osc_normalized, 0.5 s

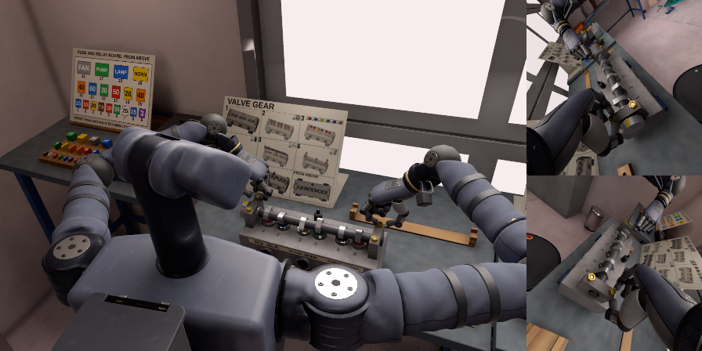R 460 -295 150, 0 0 -100, 18 98 0, 7, tips 18 33 106, 18 65 110, 6 44 75, -10 40 66, -21 39 60. L 510 41 151, 0 0 -100, 18 98 0, 7, tips 18 -33 106, 17 -67 110, 7 -43 74, -10 -40 66, -21 -39 59. Base. Camera -350 -264 874, 78 25 -58, 25 -97 -8

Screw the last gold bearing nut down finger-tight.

[-0.120, 0.069, -0.004, 0.000, 0.000, 0.000, 0.80, -0.008, -0.030, 0.002, -0.005, 0.024, -0.002, 0.000, 0.000, 0.000, 0.000, 0.000, 0.000, 0.000, 0.000, 0.000, 0.124, -0.074, 0.003, 0.000, 0.000, 0.000, 0.80, -0.003, 0.031, 0.001, -0.003, -0.024, 0.001, 0.000, 0.000, 0.000, 0.000, 0.000, 0.000, 0.000, 0.000, 0.000, 0.000, 0.000, 0.003]
